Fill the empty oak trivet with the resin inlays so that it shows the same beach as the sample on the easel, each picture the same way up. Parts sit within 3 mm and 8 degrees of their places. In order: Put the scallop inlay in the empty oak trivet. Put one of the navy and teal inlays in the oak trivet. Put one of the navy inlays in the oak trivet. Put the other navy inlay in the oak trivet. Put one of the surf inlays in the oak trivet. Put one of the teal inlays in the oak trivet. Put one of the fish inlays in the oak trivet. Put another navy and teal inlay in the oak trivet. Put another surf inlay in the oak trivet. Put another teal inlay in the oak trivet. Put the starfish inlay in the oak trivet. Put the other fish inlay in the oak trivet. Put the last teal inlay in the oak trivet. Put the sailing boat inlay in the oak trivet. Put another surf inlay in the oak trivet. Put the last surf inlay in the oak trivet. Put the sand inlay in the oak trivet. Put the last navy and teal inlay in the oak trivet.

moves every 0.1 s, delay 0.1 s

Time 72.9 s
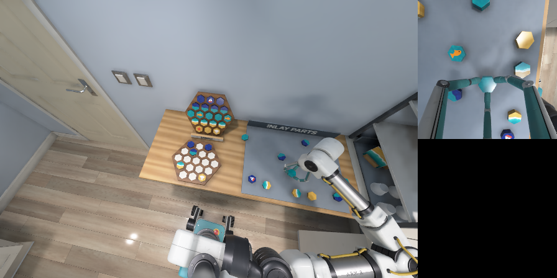C561 R609702313501600500434501425035t500476699i521512699m480512699e644643231

R423480511
R419486511
R418491512e481481555
R418494512
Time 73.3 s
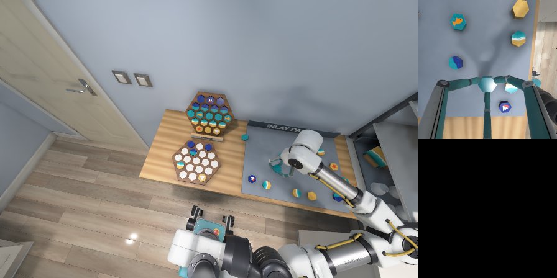C561 R588696316501600500434501425035t500476699i521512699m480512699e641639244

R419497512499499500500
R418498511
R418500511
R418501511i485493495
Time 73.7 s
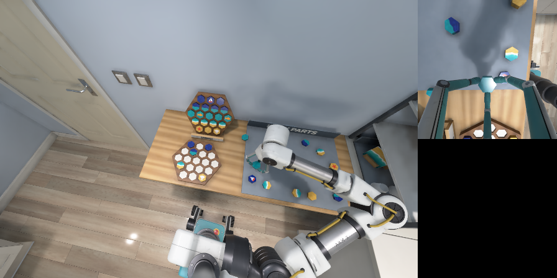C561 R557695321502600499435501424035t500476699i521512699m480512699e628631271

R419502511e453487554
R419503511501499501500e449486550
R419504511e443488547
R419505511e441493545
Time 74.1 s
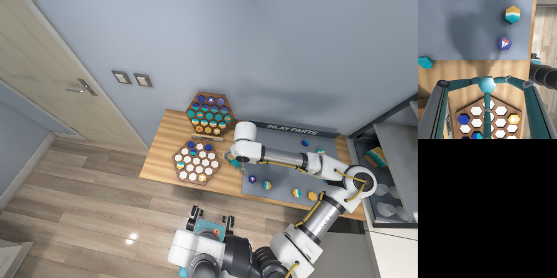C561 R530696324502600499435501424035t500476699i521512699m480511699e609626289

R420506511e438498542
R428507510e442501535
R442506508e453501525
R461505505e469504516
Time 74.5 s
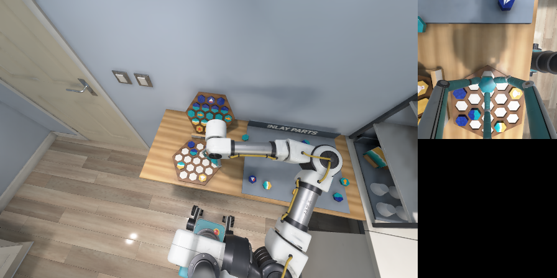C561 R508698327502600499436501424035t500476699i521512699m480511699e593625300

R479504502e484504508
R492505499e496505503
R498504500i487492496m514492495
R500503499
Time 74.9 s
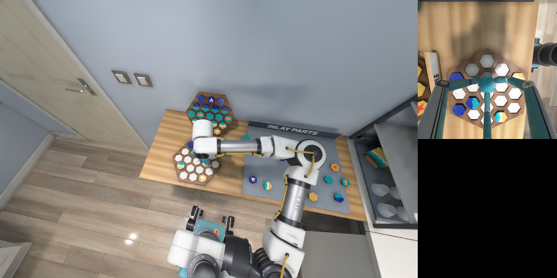C561 R498700328501600500436501424035t500476699i521512699m480511699e586625303

R499503499
R499502499
hold
hold
